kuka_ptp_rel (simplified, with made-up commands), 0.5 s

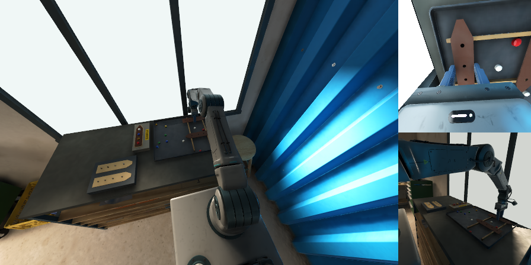R joints 6 71 11 51 -12 59 -85, 750 -12 28, 0 0 -100, -100 2 0, 45. Torso joints 543. Base. Camera -2 132 769, 62 -15 -77, -24 -97 0

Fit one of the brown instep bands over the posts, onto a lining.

PTP_REL {A1 -1.46, A2 -7.19, A3 -0.26, A4 7.64, A5 0.82, A6 -0.45, A7 2.26}
GRIP(34.7)
